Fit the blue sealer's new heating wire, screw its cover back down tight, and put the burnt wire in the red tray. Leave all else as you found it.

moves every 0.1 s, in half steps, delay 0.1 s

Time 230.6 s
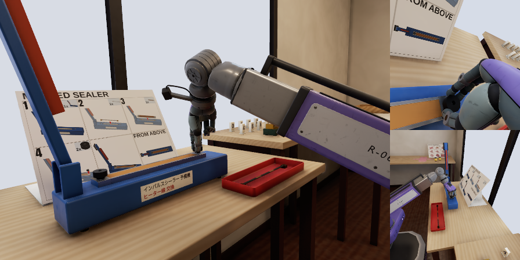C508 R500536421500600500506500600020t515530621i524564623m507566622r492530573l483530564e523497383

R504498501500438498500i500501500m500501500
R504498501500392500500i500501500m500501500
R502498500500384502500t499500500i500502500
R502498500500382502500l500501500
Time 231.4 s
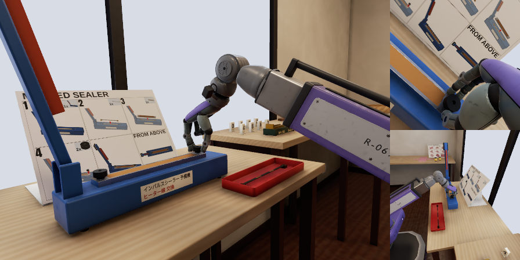C508 R500536421502600500416501555024t515528622i524567623m507567622r492531575l483531566e542497395

R502496502499398504500t500507498i499497499m500497499r500500501l500501503
R502496500499474504500t501516495i499493499m499493498r500499496l501499498
R502496500500560502500t502521493i499490498m499490497l502499496
R500496498500606502500r500499496
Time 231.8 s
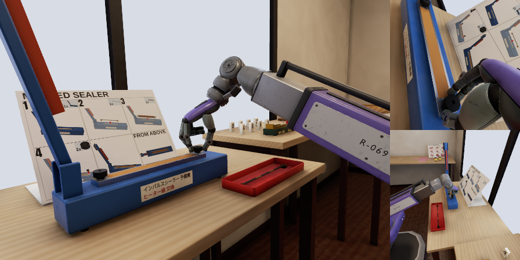C508 R500536421501600500400501500022t516529621i524566622m506566622r491531577l482532569e544497409

R500498500502616502500i499491498m500491497r500499496l502500496
R500498502502614500500t503519493m500490497r500499496l501499496
R500496502502614500500r500499496
R502496502502618500500r500499496l501499496
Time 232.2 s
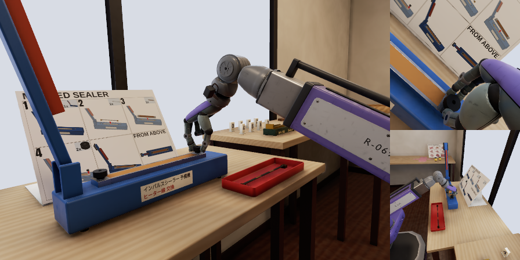C508 R500536421501600499429501570020t515531621i524565622m506566622r492530573l484531563e540497391

R502498502502618500500t501515495i499494499m500493498
R502498502502616498500t500505499i500498500m500498499r500500501l500501500
R502496502502600498500t499500500i500501500m500501500l500500502
R502498502500524498500
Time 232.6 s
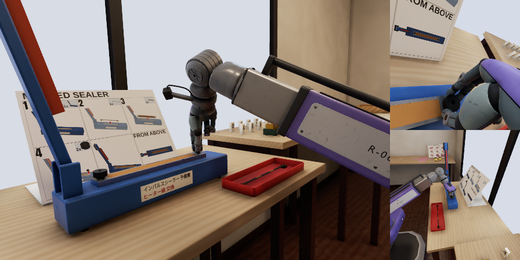C508 R500536421500600500505500600021t516530622i524565623m507565623r492529570l484530560e523497383

R502500502500438500500t500500499i500501500m500501500l500500502
R504500501500394500500t501500499i500502500m500501500
R504498501500382500500t500500499m500502500
R502498500500382500500
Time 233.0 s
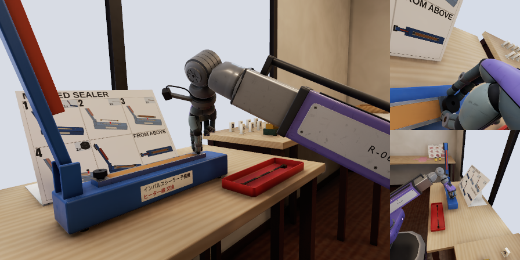C508 R500536421501600500485500599024t516527622i524566623m507567623r492529572l483530562e528497383

R502498500500382502500t500501500i500499500m500499500
R502496500499382504500i500498500m500499500
R502496500497382504500t499500500i500501500r500502506l499502508
R502496500497380504500t499503500m500496500
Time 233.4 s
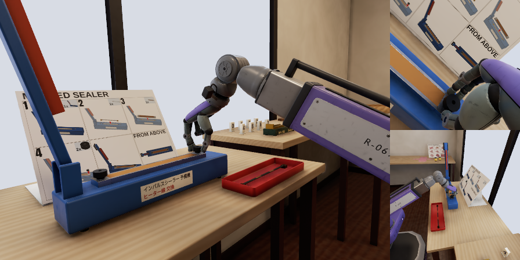C508 R500536421501600500417501556024t516528621i524567623m507567623r492529572l483530562e542497394

R502496502499396504500m499500500l499502507
R502496502499474504500i500502500
R500498500500560502500t500506499i499498500m500497499r500500499
R501498496500604500500t501514496i499493499m500493498r500499496l501499497
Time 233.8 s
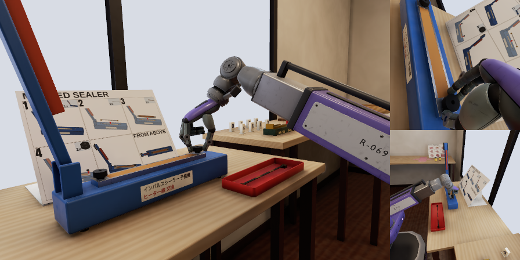C508 R500536421500600500400500501024t515529622i524568623m506567623r492531578l482532570e544497408

R500498498502614500500t503520492i498490498m500489496
R500496500502616502500t503519493r500499496l502499496
R500496500502616502500t503519493i499491498m499488496r500499496l502499496
R500496502502616500500r500499496
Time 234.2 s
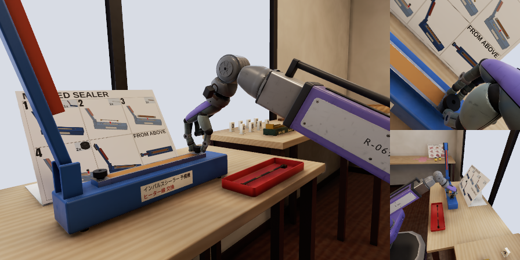C508 R500536421501600499429501571020t514531621i523566622m506566623r492530575l483531567e540498391

R500496502502616498500t502515495i499494499m500491497l501500498
R502496502502616498500t501505499i499498500m501498499r500500501l500500501
R502496502502608500500t500500499i499501500m501501500r500501502
R502496502502570500500t500500499i500501500m500502500l500500502
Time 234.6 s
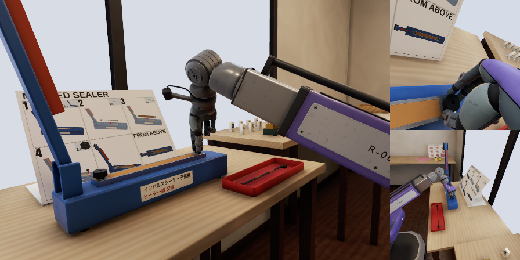C508 R500536421500600500505500600021t514530622i524566623m506565623r492530572l483531564e523497383

Rt500500499i500502500l500501502
R502498500m500502500
Rt501500500i500502500m500502500
R500498500498492500500i500501500
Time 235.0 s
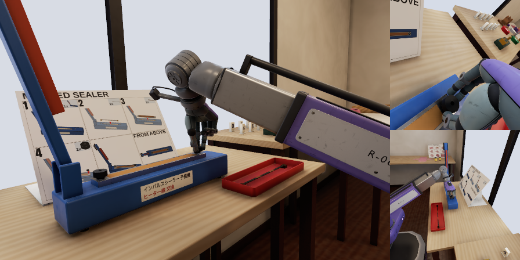C508 R500536421500600501535499594025t513527621i523567623m506567623r492531575l483531566e515496383

R500498500498454500500t501501500i500499500
R502500500498412500500i500498500
R504500499500388500500t500499500r500500501l500500501
R504498501500384502500
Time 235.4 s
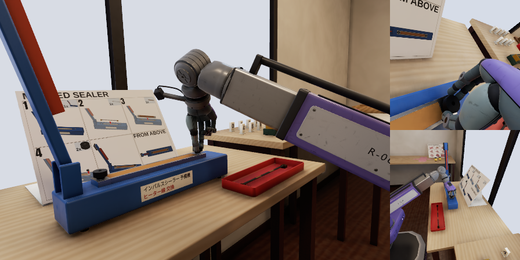C508 R500536421501600499505501600026t515527622i523567623m506569623r492531575l483531566e522497383

R504498501500384502500
R502498500500382502500t501500500i500501500r499501502l499501504
R502496500499382504500m500499500l500501503
R504496503499384504500t501501500i500499500m500498500l500501503
